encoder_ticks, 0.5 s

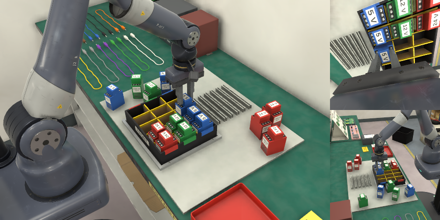R joints -8 39 90 0 52 96, 499 63 111, -2 0 -100, -100 -3 2, 27. Torso joints 511. Base. Camera 81 -622 756, 34 68 -65, 86 -50 -7
1957,2487,3076,2052,2639,3141,27,511,0,0,2048

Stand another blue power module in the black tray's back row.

1958,2513,3081,2052,2608,3140,43,511,0,0,2048
